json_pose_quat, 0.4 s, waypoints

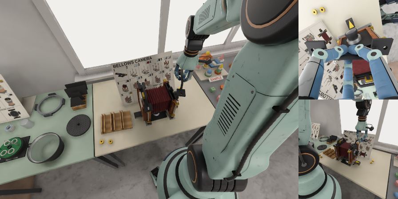R 355 -182 306, 1 -1 -100, -42 91 -1, 3, tips 0 -10 146, 8 4 146, -9 5 147. Base. Camera 33 178 771, 50 -26 -83, -46 -89 0
{"arm": {"position": [0.355, -0.182, 0.306], "rotation": [0.002, -0.216, 0.976, -0.004], "gripper": 0.003, "thumb": [0.000, -0.010, 0.146], "index": [0.008, 0.004, 0.146], "middle": [-0.009, 0.005, 0.147]}, "base": [0.000, 0.000, 0.000]}

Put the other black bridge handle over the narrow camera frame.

{"arm": {"position": [0.358, -0.135, 0.304], "rotation": [0.001, -0.393, 0.919, 0.001], "gripper": 0.002, "thumb": [0.000, -0.009, 0.146], "index": [0.007, 0.004, 0.146], "middle": [-0.007, 0.004, 0.146]}}
